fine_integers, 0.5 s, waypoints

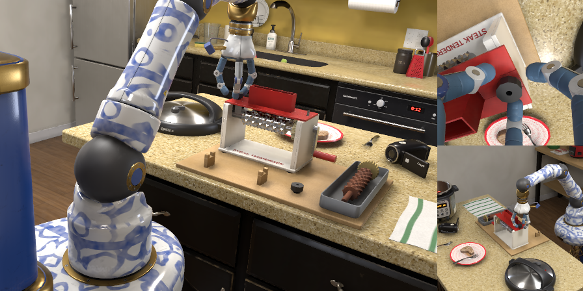R 590 75 170, 1 -1 -100, 82 57 0, 39, tips 0 -25 146, 22 13 147, -23 20 147. Base. Camera -429 -481 438, 81 47 -34, 53 -85 8
58990,7517,16985,14507,27768,-32,3862,0,-2516,14607,2232,1343,14657,-2334,1997,14743,0,0,0

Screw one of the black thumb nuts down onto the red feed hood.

59915,7071,16879,10589,29575,-24,3548,0,-2636,14639,2215,1348,14662,-2148,1196,14581,-15,-15,-9
